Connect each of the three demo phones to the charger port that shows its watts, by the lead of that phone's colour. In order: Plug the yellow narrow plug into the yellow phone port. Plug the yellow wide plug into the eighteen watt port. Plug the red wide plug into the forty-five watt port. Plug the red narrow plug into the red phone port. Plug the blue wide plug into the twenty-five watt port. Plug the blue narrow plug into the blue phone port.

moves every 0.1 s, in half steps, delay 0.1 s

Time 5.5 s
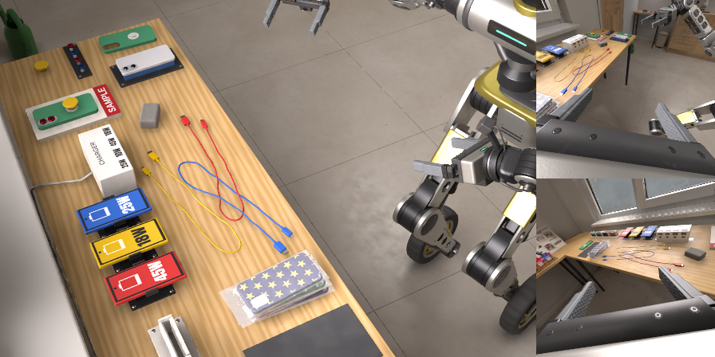C547 R510750605461536415411508544110e590768670 L580753502436544563575514565110e664781477

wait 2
R494498499501500503500
R486498496503502508500
R477496492503504512500
R469492491504506517500
R461488490506506522500
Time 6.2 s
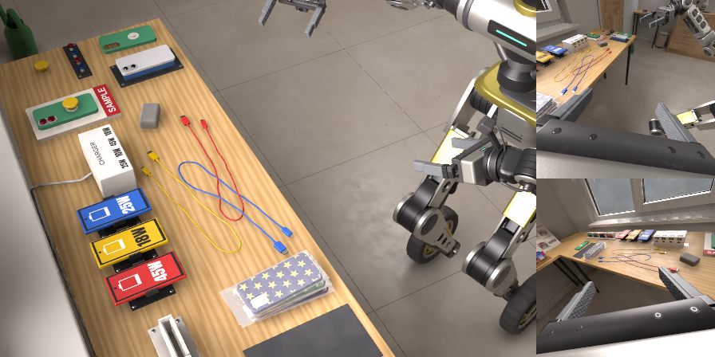C547 R506749604457534416411501546110e589768670 L580753502436544563575514565110e664781477

R454484487510506528500
R448478484511508535500
R444472483511510540500
R441464481513510545500
R440454478517512551500
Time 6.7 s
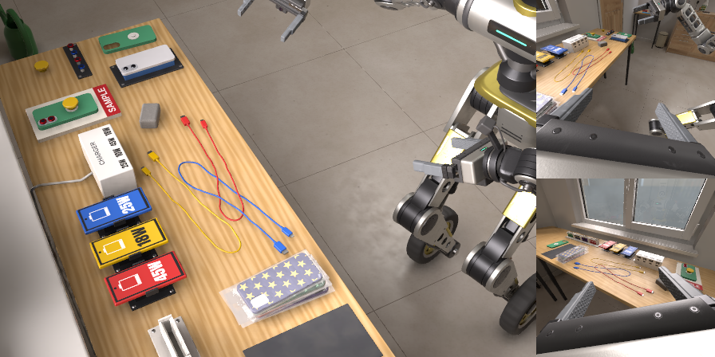C547 R492743600441526423420468551110e581767669 L580753502436544563575514565110e664781477

R440446477519512558500
R446438473519510563500
R452432471520510565500
R460428466523512569500
R472430464524512571500
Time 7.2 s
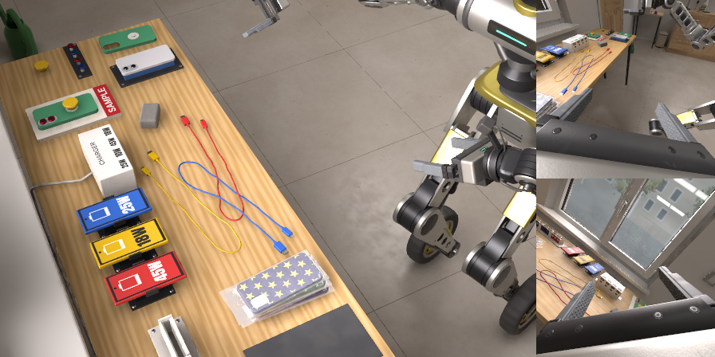C547 R477726592426500433458422546110e569764666 L580753502436544563575514565110e664781477

R484436461523510573500
R492444457524508571500
R501458452523508569500
R511474444522506566500
R519486434521504563500
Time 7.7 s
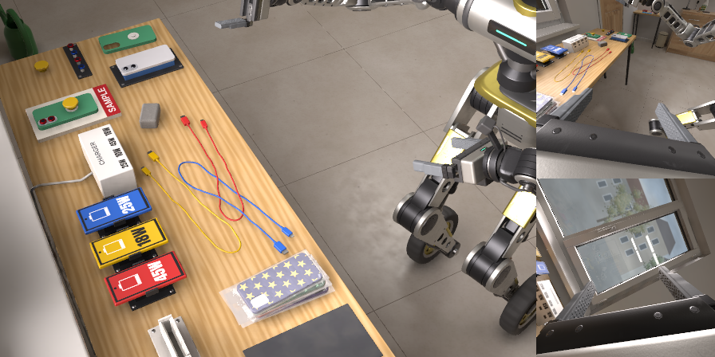C547 R474711580433465435523406527110e559762660 L580753502436544563575514565110e664781477

R531496422521502563500
R546500409524498565500e471516457
R563500399526492570500e469510456
R581504393529488575500e467502455
R597508396530488578500e469496461
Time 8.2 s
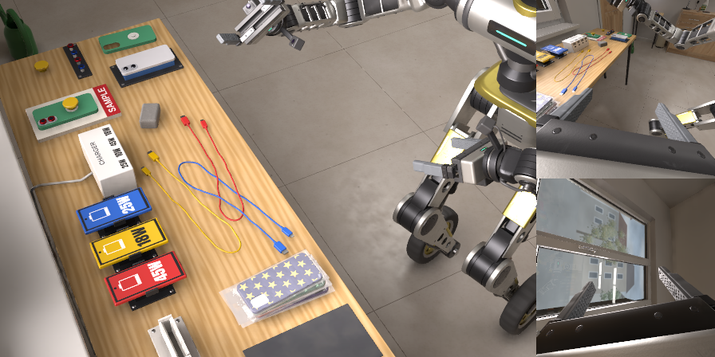C547 R487710555465446423577437510110e551766649 L580753502436544563575514565110e664781477

R608516401530486582500e467490464
R611528408530482587500e467484466
R609544418532480588500e468478469
R604560431534478589500e469474471
R589576445535478587500e471472472
